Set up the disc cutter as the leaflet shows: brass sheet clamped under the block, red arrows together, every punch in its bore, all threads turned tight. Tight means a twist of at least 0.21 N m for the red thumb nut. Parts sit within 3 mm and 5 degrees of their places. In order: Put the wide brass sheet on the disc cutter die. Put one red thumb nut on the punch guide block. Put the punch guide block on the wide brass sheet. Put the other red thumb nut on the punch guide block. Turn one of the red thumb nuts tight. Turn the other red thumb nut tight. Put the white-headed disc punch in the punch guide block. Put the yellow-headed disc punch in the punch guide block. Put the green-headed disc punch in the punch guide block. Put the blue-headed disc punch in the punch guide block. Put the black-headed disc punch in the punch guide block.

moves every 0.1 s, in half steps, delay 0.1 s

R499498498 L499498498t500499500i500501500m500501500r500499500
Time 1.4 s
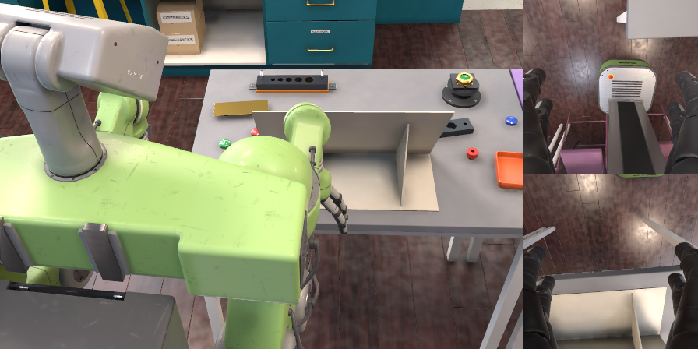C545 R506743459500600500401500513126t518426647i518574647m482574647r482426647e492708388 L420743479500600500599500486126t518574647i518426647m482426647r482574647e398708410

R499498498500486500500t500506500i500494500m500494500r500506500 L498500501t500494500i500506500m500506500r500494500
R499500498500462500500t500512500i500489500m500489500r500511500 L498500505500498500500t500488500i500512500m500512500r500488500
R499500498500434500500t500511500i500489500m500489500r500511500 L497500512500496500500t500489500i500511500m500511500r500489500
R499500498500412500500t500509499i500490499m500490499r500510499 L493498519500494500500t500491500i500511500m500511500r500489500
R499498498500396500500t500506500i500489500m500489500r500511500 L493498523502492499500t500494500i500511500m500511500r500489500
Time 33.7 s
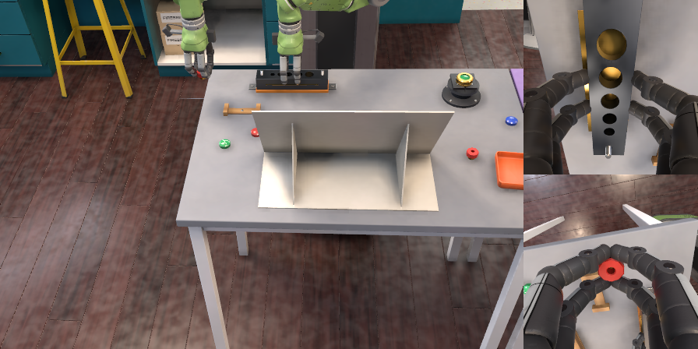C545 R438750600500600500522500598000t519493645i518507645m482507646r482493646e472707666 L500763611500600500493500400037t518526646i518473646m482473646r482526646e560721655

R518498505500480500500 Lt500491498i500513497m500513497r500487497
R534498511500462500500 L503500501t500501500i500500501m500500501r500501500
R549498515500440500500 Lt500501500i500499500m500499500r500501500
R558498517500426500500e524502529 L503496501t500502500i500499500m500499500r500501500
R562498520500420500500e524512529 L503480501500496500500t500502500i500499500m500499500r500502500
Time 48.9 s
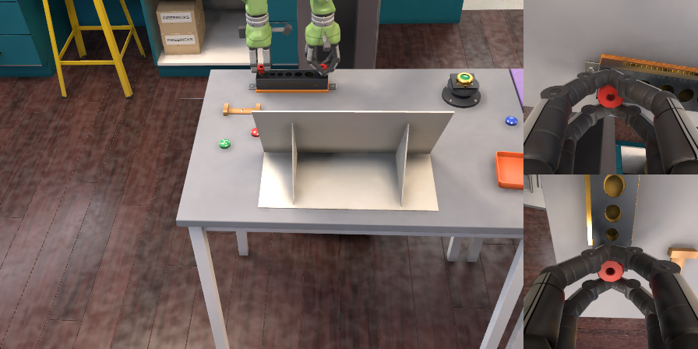C545 R479757612500600500480500402000t520497644i518503644m482505645r482496644e483720684 L522757609501600500401501514000t519501645i518495646m482497644r482506644e574710663

R499498503498610501500e501480508 L501498502499610503500e499516498
R500498504498610501500 L501498502500610500500
R499498503500602500500 L501498502500602500500
R499498503500566500500 L501498502500566500500
L501498502500528500500
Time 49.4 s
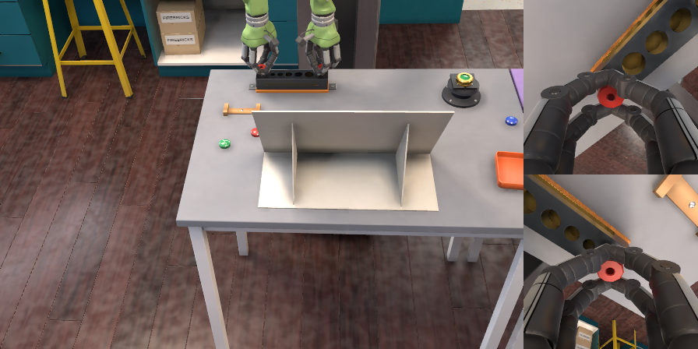C545 R478757612500600500413500452000t520496645i518502644m482504645r482496645e483720684 L522757609500600500446500584000t519501645i518495646m482497644r482506644e574710663

R502498504500504500500 Lt499493497i500512494m500507497r500491496
Lt499494498i500511495m500505498r500493497
Rt499507497 Lt499494497m500506497r500492496
R501498502500496500500t499502499i500496498m500494497r500506497 L501498502500496500500t499500498i500505496m500501498r500497498
R501498502500494500500t499492501i500507501m500506500r500494500 L501498502500494500500t499510500i500495499m500492501r500506501
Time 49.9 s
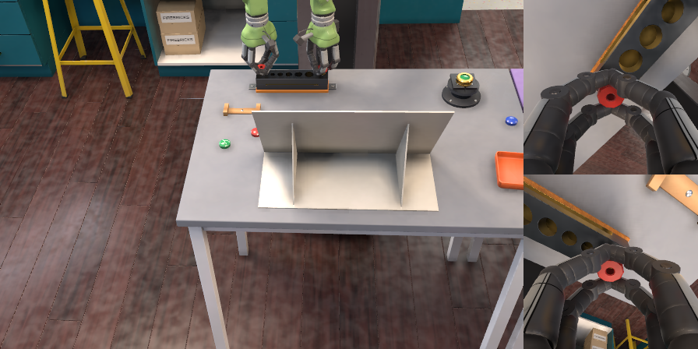C545 R479757612500600500411500454000t520496645i518503644m482504645r482496645e483720684 L522757609500600500448500585000t520501646i518495646m482496644r482506644e574710663

R502498504500490500500t499486502i500515503m500514502r500486502 L501498502500492500500t499516501i500487501m500486502r500512502
R502498504500480500500t499485502i500517502m500515502r500486502 L501496502500482500500t499517502i500486502m500485503r500513503
R501498502500446500500t499490501i500515502m500513502r500487502 L501498502500448500500t499511501i500488501m500488502r500510501
R500498500500412500500t500497500i500506501m500505501r500495501 L501500502500412500500t500503501i500495501m500496501r500504501
R501498502498394501500i500501500m500501500r500499500 L501500502500392500500i500499500r500501500
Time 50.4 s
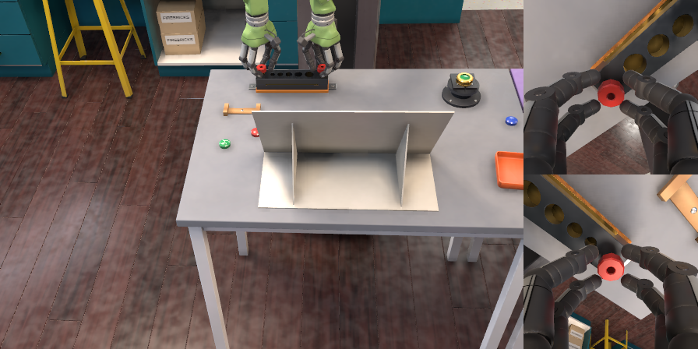C545 R479757612500600500428500431025t518480647i518520647m482520647r482480647e483719685 L522757609500600500427500568024t518520647i518480647m482480647r482519647e574711663

R501500502500390500500t500501500i500498500m500499500 L501500502500390500500t500499500i500501500m500501500
R501498502500390500500 L501500502500390500500
R501498502500390500500m500499500r500501500 L501498502500390500500
R501498502500390500500e500472509 L501498502500388500500
R501498502500390500500 L501498502500388500500
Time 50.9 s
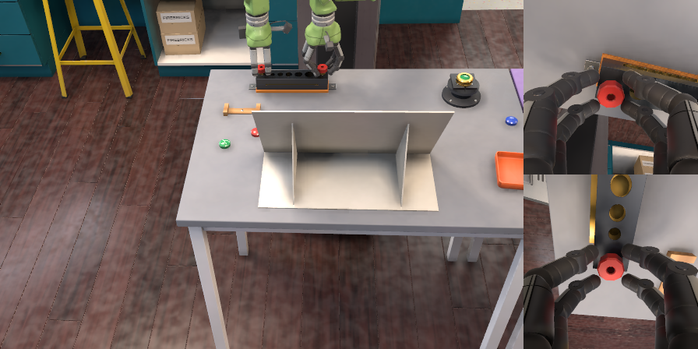C545 R478757612500600500517500401023t518481647i518519647m482519647r482481647e483715686 L522757609500600500403500477023t518519647i518481647m482480647r482520647e573716662

R501498502500390500500e499494503 L501500502500388500500
R501500502500390500500 L502500504500390500500
R501498502500390500500 L501500502500390500500
R501496502500390500500 L501496502500390500500
R502500504500390500500 L501500502502390499500
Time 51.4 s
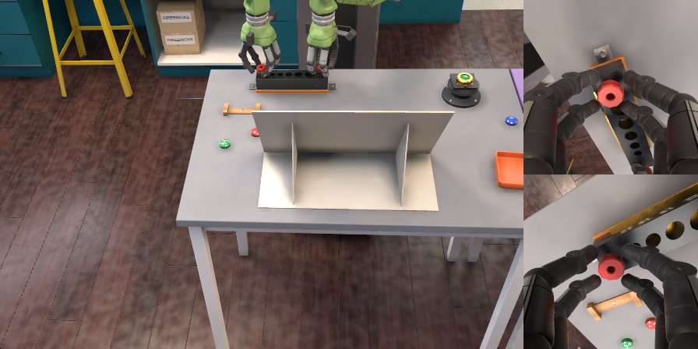C545 R478757612500600500595500469022t518481647i518519647m482519647r482481647e483710687 L522757609500600500477499403023t518519647i518481647m482480647r482520647e572723661

R502500504500390500500e500516496 L501498502502390499500e505466506
R501498502500390500500e499526494 L501500502502388499500
R500498500499390498500 L499498503500388500500
R501500502500390500500 L501500502500388500500
R501496502500390500500 L501496502498388501500
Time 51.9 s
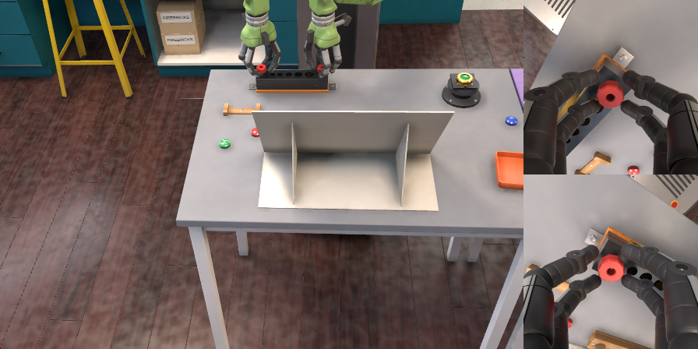C545 R478757612500600500579500562022t518481647i518519647m482519647r482481647e483711687 L522757609500600500569500427023t518519647i518481647m482480647r482520647e572721661

R501498502500388500500 L501500502500388500500
R501498502500388500500e500520496 L501500502500390500500e505470506
R502498504500390500500e500530496 L501500502500390500500
R503498501498390501500 L499498503500388500500
R501500502500390500500 L501498502500388500500
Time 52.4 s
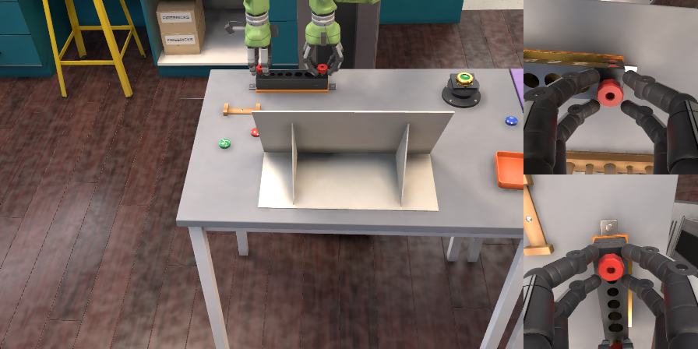C545 R479757612500600500492500600022t518481647i518519647m482519647r482481647e483712687 L522757609500600500598500518023t518519647i518481647m482480647r482520647e572720661

R501498502500390500500 L501496502500388500500
R499500503500390500500e501510497 L501500502500390500500e505478506
R501500502500390500500e500524496 L501500502500390500500
R501498502499390498500e500516496 L501498502498388501500e508478507
R502500504500388500500 L501500502498388501500
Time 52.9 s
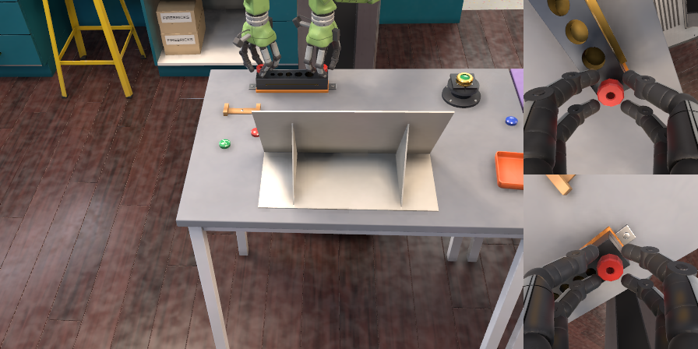C545 R478757612500600500412500548022t518481647i518519647m482519647r482481647e483713687 L522757609500600500539500592023t518519647i518481647m482480647r482520647e573719661

R500496500500388500500e501492502 L501496502498388501500
R501500502500396500500 L501500502500396500500
R501498502500434500500 L501498502500432500500
R501498502500474500500
hold
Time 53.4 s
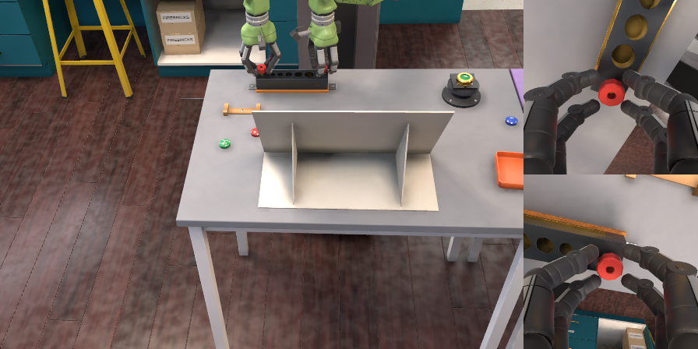C545 R478757612500600500402500481022t518481647i518519647m482519647r482481647e483710687 L522757609500600500470500595023t518519647i518481647m482480647r482520647e572721661

hold
hold
hold
R503498501
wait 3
R502500504500502500500t500505500i500495500m500495500r500505500 Lt500495500i500505500m500505500r500495500
R502500504500504500500 L501500502500504500500
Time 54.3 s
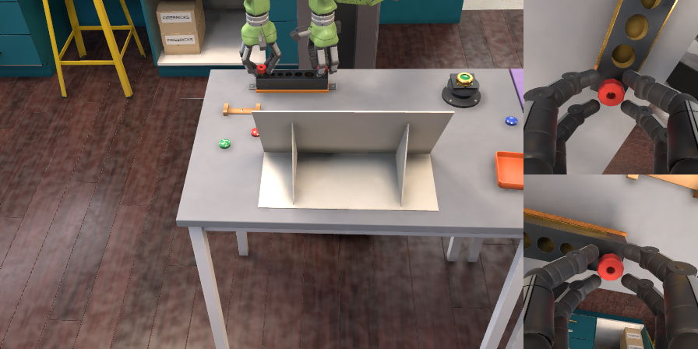C545 R479756612500600500402500481022t518481647i518519647m482519647r482481647e483710687 L522757609500600500471500596022t518519647i518481647m482481647r482519647e572721661

R501500502500504500500t500505500i500494500m500495500r500505500 Lt500495500i500505500m500505500r500495500
R501498502500504500500t500505500i500494500m500495500r500505500 L501498502500504500500t500495500i500506500m500505500r500495500
R501498502500506500500t500505500i500494500m500495500r500505500 L501498502500506500500t500495500i500505500m500505500r500495500
R501498502498506501500t500505500i500494500m500495500r500506500 L501500502500506500500t500495500i500506500m500505500r500495500
R503500501500508500500t500505500i500499500m500494500r500506500 L501500502500508500500t500499500i500506500m500506500r500494500
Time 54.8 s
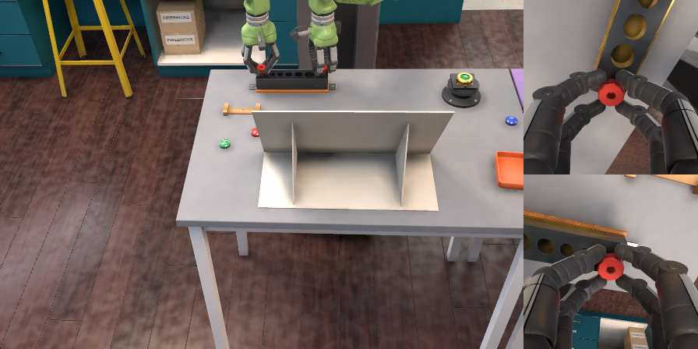C545 R479756612500600500401500485007t518489647i518511647m482512647r482488647e483711687 L522757609500600500474500597007t518511647i518489647m482488647r482512647e572721661

R503500501500518500500t500500499i500500499m500494500r500501500 L501500502500518500500i500501500m500506500r500497500
R501500502500552500500t500503498i500493497m500496498r500504498 L503500501500552500500t500495498i500506497m500506497r500494497e504488505
R501500502500588500500t500507497i500486495m500490495r500510495e500526496 L501500502500588500500t500490496i500512494m500510495r500488494
R501500502500606500500t500512495i500482492m500484491r500516492 L501500502500606500500t500490495i500516492m500510494r500486493
R501498502498610501500t500513494i500483492m500483491r500517492e500520496 L501498502499610503500t500490496i500514493m500512494r500486494
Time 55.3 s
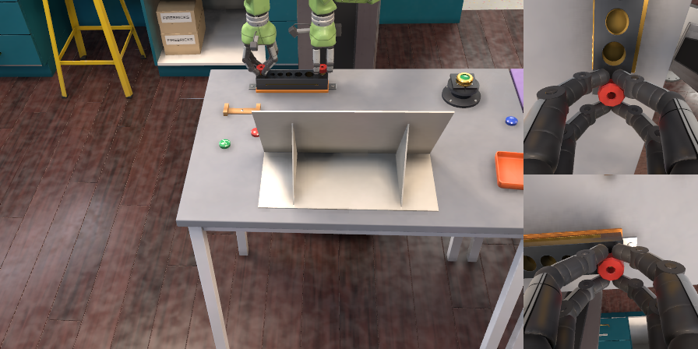C545 R479757612500600500405500530000t519492646i518507646m482508647r482492646e483715686 L522757609501600500520500598000t519506646i518493646m482494645r482507646e573718662

R503498501498610501500m500486493e500502500 L501498502499610503500t500490496i500515493m500513493r500485493e504492505
R503496501500610500500t500509496i500485493 L501498502500610500500
R501496502500608500500 L501496502500610500500i500515493m500512494
R501496502500610500500 L501496502500610500500t499492496
R503496501500610500500 L501498502498608501500e505472506
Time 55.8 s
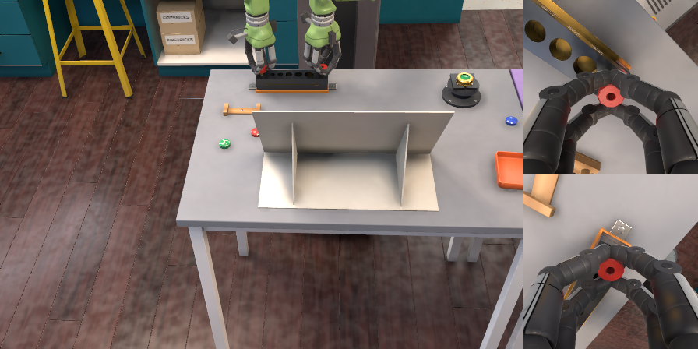C545 R479757612500600500471500596000t519494646i518505646m482506645r482494645e483718685 L521757609500600500593500538000t520504645i518495645m482497644r482504645e574714663

R503498501500610500500t499510495m500486493 L502498504498608501500e504478505
R501498502500610500500 L503498503500610500500e501490502
R501498502500610500500e499510494 L503498501500610500500e499500498
R501498502501610502500e499498498 L503498501500610500500e499500498
R501498502501608502500e500492500 L503496501498610501500e500500500
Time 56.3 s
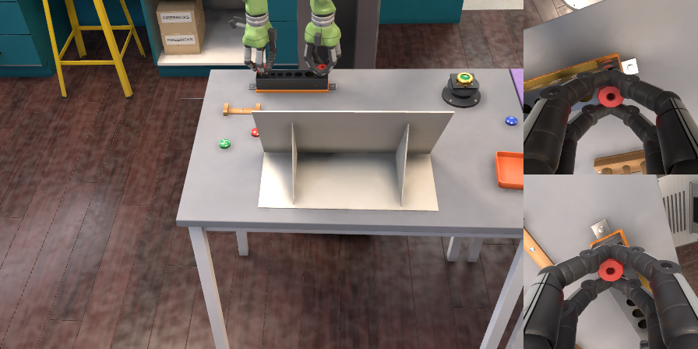C545 R479757612500600500556500583000t519494646i518505646m482506645r482494645e483722684 L521757609500600500588500453000t520503645i518495645m482497644r482504645e574712663

R501498502500610500500 L503498501498610501500e500500500
R501498502500610500500e498504496 L503498501500610500500e500500500
R501498502500610500500 L503498501499610498500
R501498502500610500500 L503498501498610501500
R501498502500610500500 L503498501498610501500
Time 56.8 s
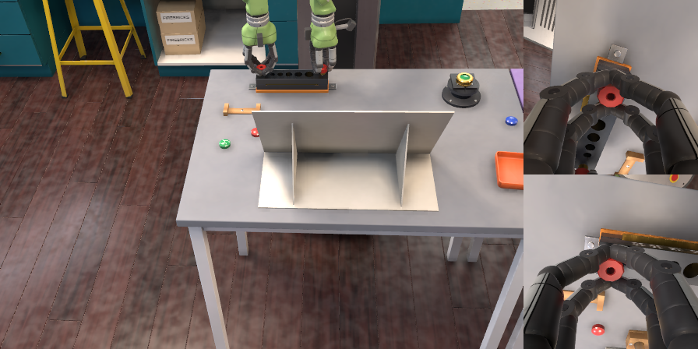C545 R479757612500600500599500490000t519494646i518505646m482506645r482494645e483722684 L521757609500600500500500400000t520503645i518495645m482497645r482504645e574710663

R501498502500610500500e502468510 L503498501500610500500e497510497
R501498502500610500500 L503498501500610500500e496520495
R501498502498610501500i500485492r500514493 L503498501498610501500
R501498502498610501500e499514498 L503498501498608501500e500502500
R501498502500610500500e500500500 L502498499500610500500e499502498
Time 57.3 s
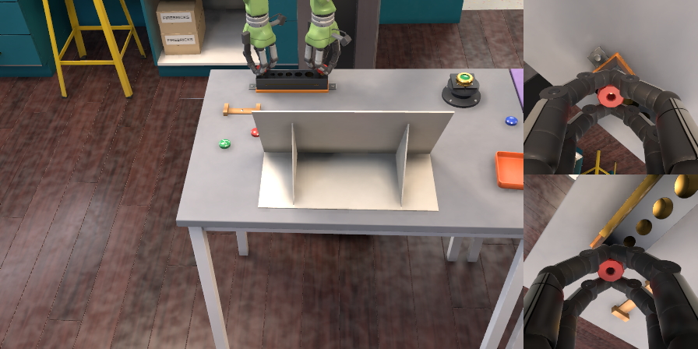C545 R479757612500600500547500412000t519494646i518505646m482506645r482495645e483721684 L522757610500600500417500444000t520503645i518495645m482497644r482504645e574711663

R501498502500608500500e500494500 L502498499500610500500e499502498
R501498502500610500500e500494500 L500498500500610500500e500500500
R501498502500610500500e501494502 L500498500498610501500e500502500
R501498502500610500500e501488506 L500498500500610500500e500502500
R501498502498610501500 L501498502500610500500
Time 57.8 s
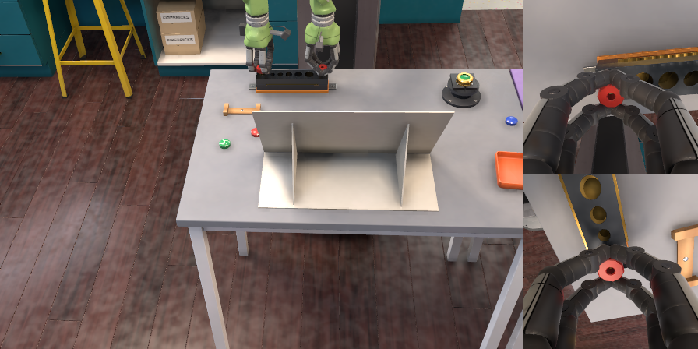C545 R479757612500600500453500412000t519494646i518505646m482506645r482494645e483719685 L522758609500600500407500538000t520503645i518495645m482497644r482504645e574712663

R503498501498604501500 L501498502500602500500e500492500
R503498501500566500500 L501498502500566500500
R503498501500526500500 L501498502501526502500
Lt499494497i500512494m500509495r500490495
Rt500509496i500487493m500488494r500513494 L501498502500500500500t499495497i500511495m500508496r500491496
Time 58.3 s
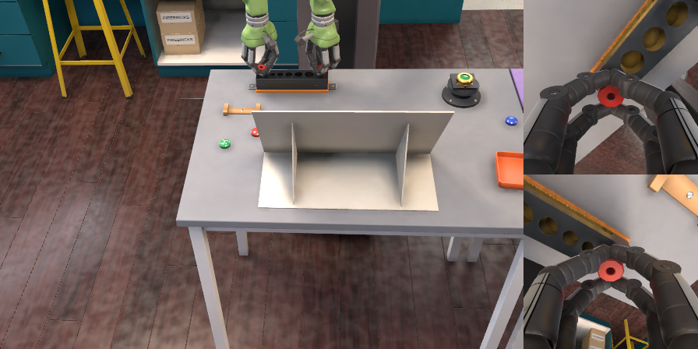C545 R479757612500600500411500453000t519494646i518505646m482506645r482494645e483721684 L522758609500600500444500583000t520503645i518495645m482497644r482504645e574711663

Ri500485492m500486493r500514493 Lt499495498i500510496m500507497r500492497
Lt499495498
Li500510496
R501496502500496500500t500504497i500492495m500492496r500508496 L501498502500498500500t499500499i500504497m500502498r500497498
R501496502500494500500t500495499i500504499m500504499r500496499 L501498502500496500500t499509501i500494500m500492501r500507501
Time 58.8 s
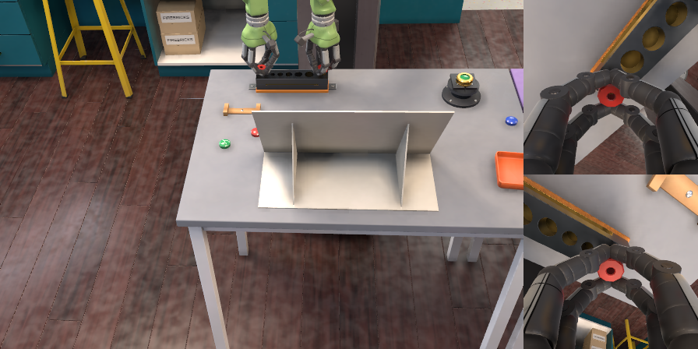C545 R479757612500600500412500453000t519494646i518505646m482506645r482494645e483721684 L522757609500600500444500583000t520504645i518495646m482496645r482505645e574711663

R503498501500490500500t500488501i500512501m500512501r500488501 L501498502500492500500t499514501i500487501m500486502r500513501
R503496501500482500500t499488502i500514502m500513502r500487502 L501498502500482500500t499514501i500486501m500485502r500514501
R501498502500448500500i500512501m500513502r500488501 L501500502500448500500i500489501m500489501r500512501
R501500502500412500500i500505500m500506501r500495500e501482508 L501500502500412500500t500502500i500496500m500496500r500505500
R501500502500394500500i500501500m500501500r500499500 L501498502500394500500r500501500
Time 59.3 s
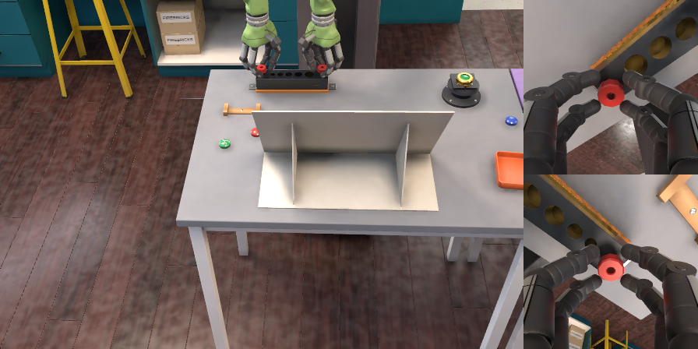C545 R479757612500600500427500431022t518481647i518519647m482520647r482481647e483720684 L522757609500600500424500565023t518520646i518480646m482481647r482520646e574712663

R501498502500390500500 L501498502500390500500i500501500
R501500502500390500500 L501500502500388500500
R501498502500390500500e500476509 L501500502500390500500
R501498502500390500500 L501498502500390500500
R501498502500390500500 L501498502499390498500
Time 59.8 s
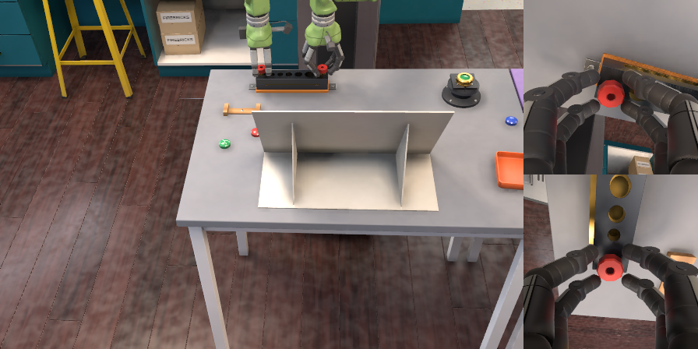C545 R479757612500600500517500401023t518481647i518519647m482520647r482481647e483714686 L522757609500600500404500473022t519519646i518481646m482480647r482520646e573717662

R502500504500390500500e500492504 L501500502499390498500
R502500504500390500500 L501500502500390500500
R501498502499390498500 L501500502500390500500
R501496502499390498500 L501498502500390500500
R501498502500390500500 L501500502500390500500
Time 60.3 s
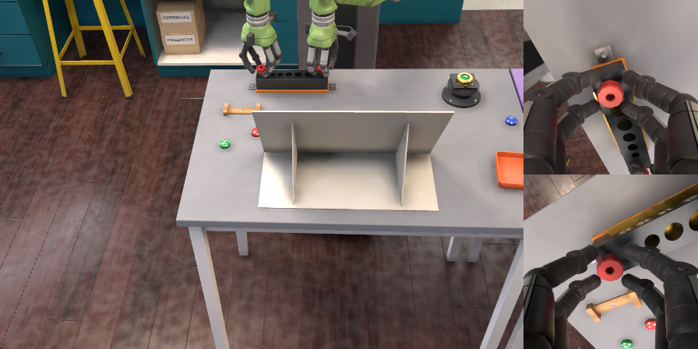C545 R479757612500600500591500460023t518481647i518519647m482520647r482481647e483711687 L522757609500600500470500405022t519519646i518481646m482480647r482520646e572722661

R501500502501390502500 L501500502500390500500
R501500502500390500500e499526494 L501498502500390500500e505466506
R501498502500390500500e499538494 L501498502500392500500
R500498500497390499500 L499498503501390502500
R501500502500390500500 L501500502500390500500
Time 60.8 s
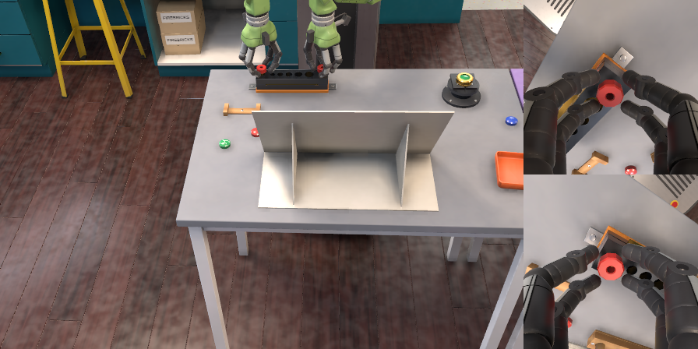C545 R479757612500600500578500562023t518481647i518519647m482520647r482481647e483712687 L522758609500600500570500428022t519519646i518481646m482480647r482520646e572721661

R501498502500390500500 L501498502500390500500
R501498502500388500500 L501500502500390500500
R502498504500390500500e500518496 L501498502500390500500e506470508
R501498502498390501500e500530496 L501500502500390500500
R503498501498390501500 L501500502498388501500
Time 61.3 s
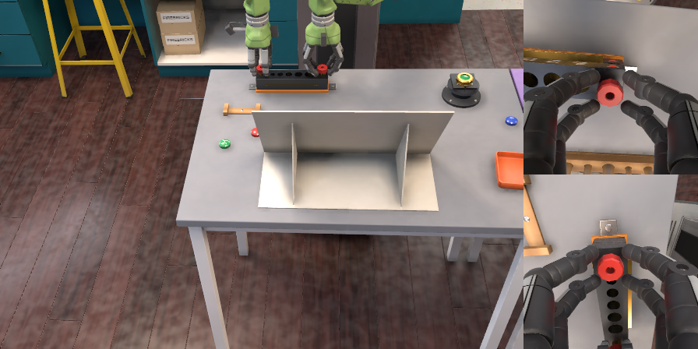C545 R479757612500600500492500600023t518481647i518519647m482520647r482481647e483712687 L522757609500600500598500518022t519519646i518481646m482480647r482520646e572719661

R501500502500388500500 L501500502500388500500
R501498502500390500500e501502497 L501496502501390502500e504480505
R499500503500390500500e499512498 L501500502500390500500
R501498502500390500500e501508497 L501498502498390501500e504484505
R501500502500390500500 L501500502498390501500
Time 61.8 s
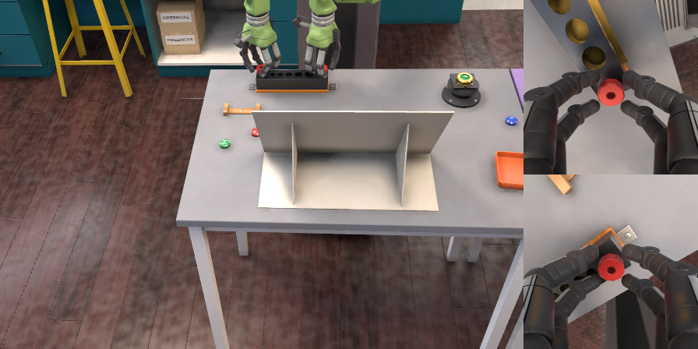C545 R479757612500600500412500548023t518481647i518519647m482520647r482481647e483712687 L522758609500600500539500592022t519519646i518481646m482480647r482520646e573719661

R501496502500388500500e500494500 L501498502500388500500
R502500504500396500500 L501500502500396500500e497516497
R501500502500434500500e500498500 L501498502500434500500
R501498502500474500500 L502498504500474500500
hold
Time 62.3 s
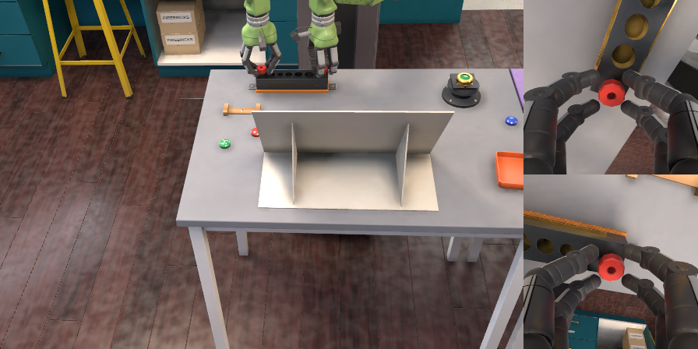C545 R479757612500600500402500481023t518481647i518519647m482520647r482481647e483711687 L522757609500600500471500596022t519519646i518481646m482480647r482520646e572721661

R501498502
Rt500504500i500497500m500497500r500503500 Lt500498500i500502500m500503500r500498500
R501500502500502500500t500506500i500495500m500495500r500505500 L501500502500502500500t500495500i500505500m500505500r500496500
R501500502500504500500t500506500i500495500m500495500r500505500 L501500502500504500500m500505500
R501498502500506500500t500506500i500495500m500495500r500505500 L501500502500506500500t500496500i500505500m500505500r500496500
R501498502500506500500t500506500i500495500m500495500r500505500 L501498502498506501500t500496500i500505500m500505500r500496500
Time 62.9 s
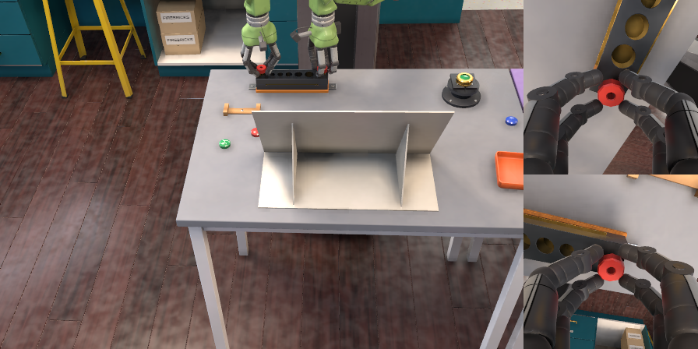C545 R479757612500600500402500482012t518487647i518515647m482515647r482485647e483711687 L522757609500600500472500596013t519514646i518485647m482485647r482516646e572721661

R501498502500504500500t500506500i500495500m500495500r500505500 L501498502498506501500t500496500i500505500m500505500r500496500
R501500502500506500500t500506500i500495500m500495500r500505500 L501500502500506500500t500496500i500505500m500505500r500496500
R501500502500510500500t500500499i500494500m500495500r500501500 L501500502500508500500t500501500i500505500m500505500r500496500
R501500502500518500500i500494500m500499500 L501500502500518500500t500501500i500500499m500506500r500496501
R501500502500550500500t500506498i500496498m500495498r500505498 L501500502500552500500i500500499m500500499r500496500
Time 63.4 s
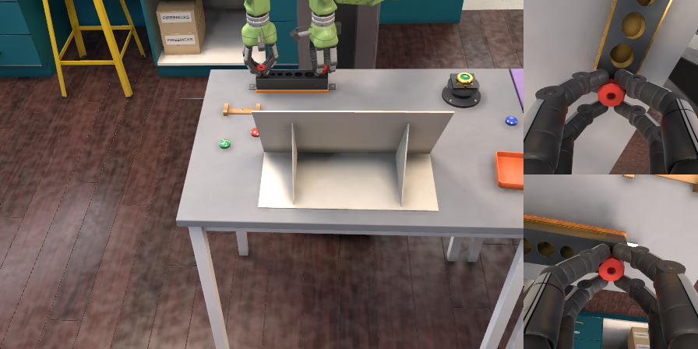C545 R479757612500600500401500489002t518491647i518509648m482510647r482489647e483712687 L522757609500600500479500598006t519512647i518490647m482491647r482511647e572721661

R501500502498586501500t500511496i500492495m500490495r500512495 L501500502500586500500t500496499i500506498m500505498r500497499
R502500504498606501500t500515494i500486492m500483492r500517492 L499498503500606500500t500492497i500513495m500510495r500491495
R501500502500610500500i500485492m500482491r500518491 L501498502500610500500t500489495i500519492m500515492r500486492e505476506
R501498502500610500500m500485493r500512495e500510496 L501498502500610500500t500490495i500517492m500515492r500486492e503484503
R501498502500610500500i500485493 L502498504500610500500m500513494r500488494
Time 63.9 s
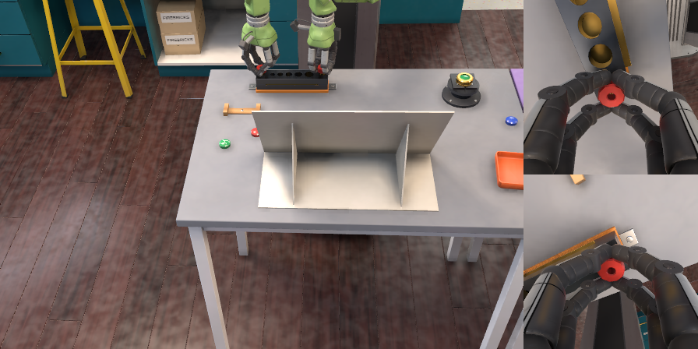C545 R479757612500600500423500564000t519495646i518507646m482507646r482495645e483716686 L522758609500600500556500583000t519507645i518494646m482498644r482505644e573717662

R501498502500610500500r500513494 L502498504500610500500
R501498502500610500500 L502498504500610500500t499492497
R501498502500610500500 L502498504500610500500e505472506
R501498502500610500500 L503498503500610500500
R501498502500610500500 L503498503500610500500e503492501
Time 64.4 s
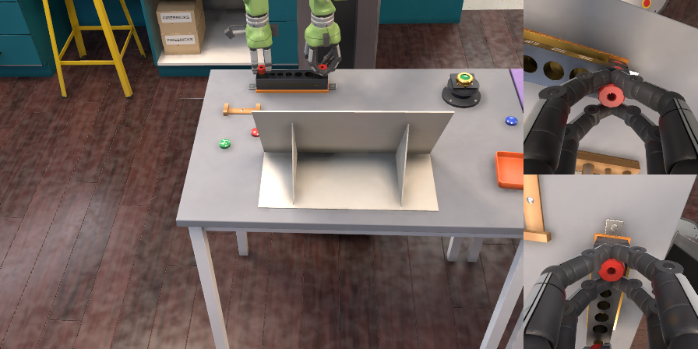C545 R479757612500600500510500599000t519495646i518507646m482507646r482495645e483721685 L521758609500600500600500500000t519506645i518494646m482499644r482505644e574711663

R502498504501610502500 L503498503500610500500
R502498504501610502500 L503498503500610500500e500504500
R503498501500610500500 L503498501500610500500
R503498501500610500500 L503498501498608501500
R503498501500610500500 L503498501498608501500
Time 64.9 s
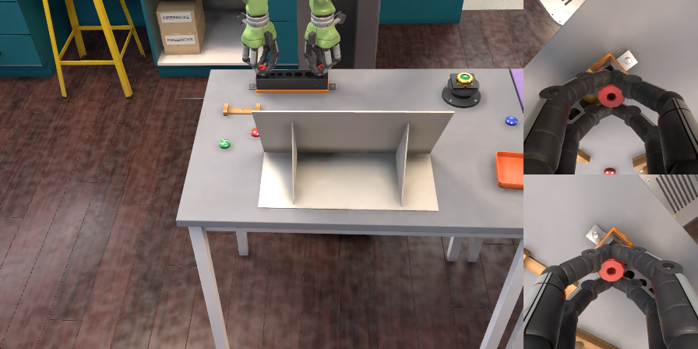C545 R479757612500600500588501547000t519495646i518507646m482507646r482495645e483723684 L521758609500600500556500417000t519505645i518494646m482499644r482505644e574710663

R503498501500610500500e502466510 L504498500500610500500e497510499
R503498501499610498500 L504498500500610500500e497518497
R503498501499610498500 L502498499498610501500
R503498501498610501500e500512496 L502498499498610501500e500502500
R503498501500610500500e500500500 L502498499500610500500e499504498
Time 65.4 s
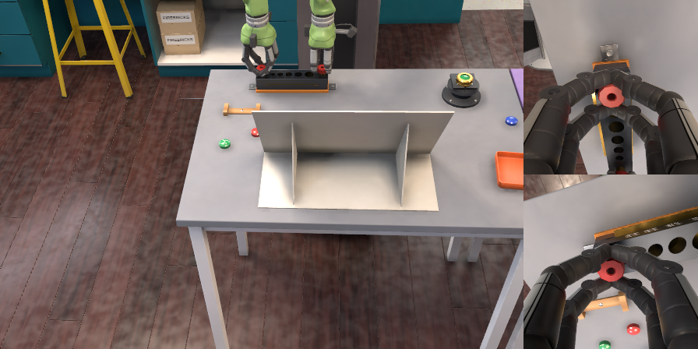C545 R479757612500600500588500452000t519495646i518507646m482507646r482495645e483721684 L521758610500600500462500407000t519505645i518495645m482499644r482505644e574711663

R503498501500610500500 L502498499500610500500
R503498501500610500500 L502498499500610500500
R503498501500610500500 L502498499498610501500
R503498501500610500500e501474508 L500498500499610503500e497510499
R501498502500610500500 L500498500501610502500e497520497
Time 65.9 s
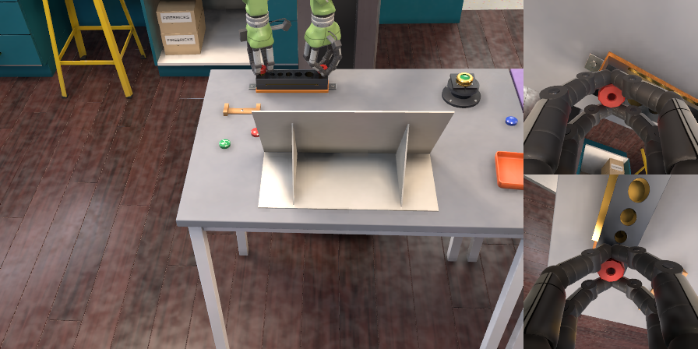C545 R479757612500600500509500400000t519495646i518506646m482507646r482495645e483721684 L522758610500600500402500480000t519505645i518495645m482499644r482505644e575710664

R503498501498610501500e499494503 L500498500500610500500e497514497
R501498502498610501500e500490504 L500498500500610500500e497506499
R501498502500610500500 L500498500500610500500
R500498500500602500500 L498498501500602500500e501492502
R501498502498566501500 L499498503500568500500
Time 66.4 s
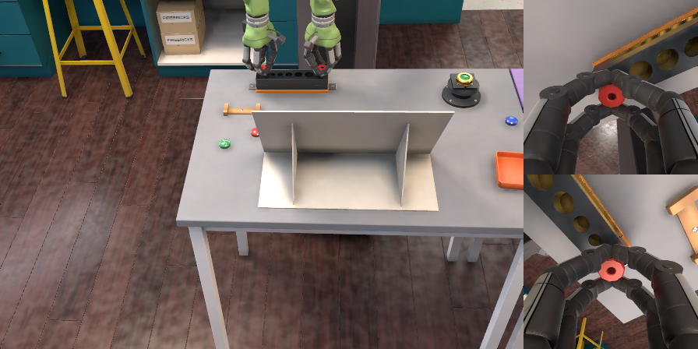C545 R479757612500600500429500429000t519495646i518507646m482507646r482495645e483719685 L522758609500600500422500563000t519505645i518495645m482499644r482506644e574712663

R501498502498526501500
L499498503501504502500
R501498502500500500500i500487493m500487493r500512494
Ri500485493m500485493r500513494
Rt499509496i500488494m500488494r500510495 Li500515493r500488495
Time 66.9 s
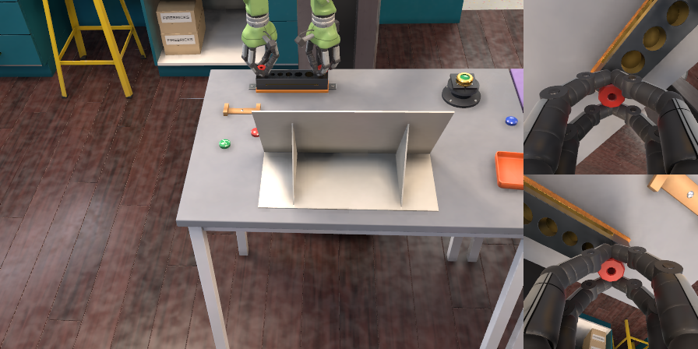C545 R479758612500600500412500453000t519495646i518507646m482507646r482495645e483721685 L522758609500600500444500583000t519505645i518495645m482499644r482506644e574711663

R500498500500498500500t499504497i500493496m500493496r500505497 L499498503500498500500t499498498i500509496m500504497r500494497
R501498502500496500500t499494499i500504499m500504499r500494500 L499498503500494500500t499507501i500496500m500492501r500505501
R501498502500492500500t500487500i500511500m500511500r500487501 L499498503500490500500t499513502i500487501m500483502r500512502
R501498502500482500500t500486501i500513501m500512501r500486502 L499498503500480500500t499513502i500486501m500482502r500514502
R501498502500448500500i500511502m500511502r500488502 L501498502500448500500t500509501i500487501m500484502r500513502
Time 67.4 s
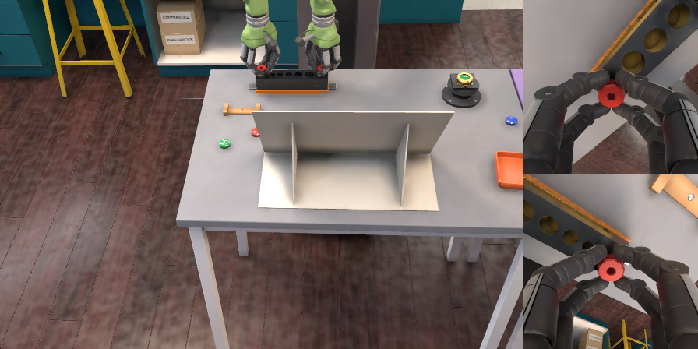C545 R479757612500600500414500449011t519486646i518513645m482513645r482487646e483721684 L522758609500600500440500580011t518515646i518488646m482489645r482513646e574711663

R501500502500412500500t500497500i500504501m500504501r500495501 L501500502500412500500t500503500i500495500m500494501r500505500
R501500502500392500500r500499500e501478508 L503500501500392500500t500499500i500499500m500499500r500501500
R501500502500390500500t500501500r500501500 L501500502500390500500t500499500i500501500m500502500r500498500
R501498502500390500500 L501498502500390500500
R501498502500390500500r500501500 L502500504500390500500i500501500r500499500
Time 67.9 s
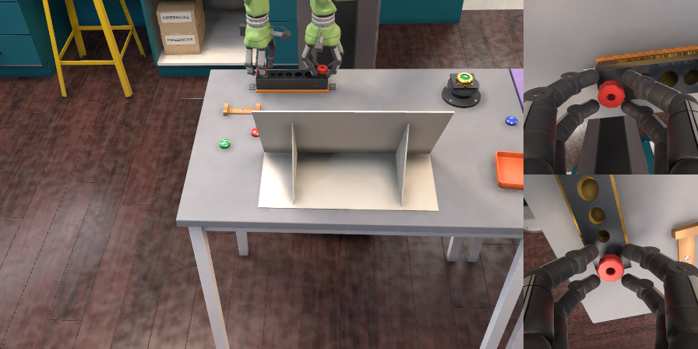C545 R479758612500600500488500401023t519481646i518519647m482519647r482480647e483716686 L522758609500600500400500502023t518519647i518480646m482481647r482519647e573716662

R501498502500390500500e501474508 L501498502500390500500
R501498502500390500500e501482506 L501500502500390500500
R501498502500390500500 L501500502500390500500
R501500502500390500500 L501500502502390499500
R501498502499390498500 L499496503502390499500
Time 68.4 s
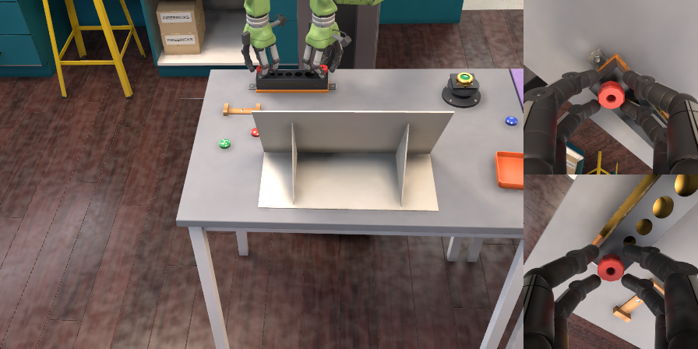C545 R479757612500600500576500435022t519481646i518519647m482519647r482481647e483711687 L522758609500600500443500418022t518519647i518481646m482481647r482519647e572721661

R501500502500390500500 L501498502500390500500
R501498502500390500500 L501500502500390500500
R502498504500390500500 L501500502500390500500
R501498502500390500500e499532494 L501500502502392499500e505466506
R501498502500390500500 L501498502500390500500
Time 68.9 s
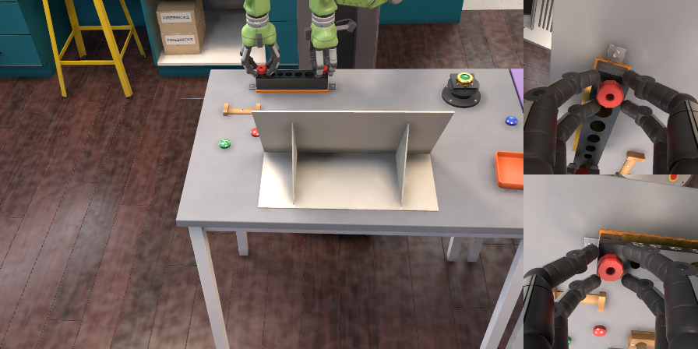C545 R479757612500600500598500518022t519481646i518519647m482519647r482481647e483707688 L522758609500600500528500404022t518519647i518481646m482481647r482519647e572724661

R502498499499390498500e500520496 L501498502500388500500
R502500504500390500500 L501498502500388500500
R501498502498390501500 L501500502500390500500
R501498502500390500500 L499498503500392500500
R501500502500390500500e500512496 L501500502500390500500e505470506
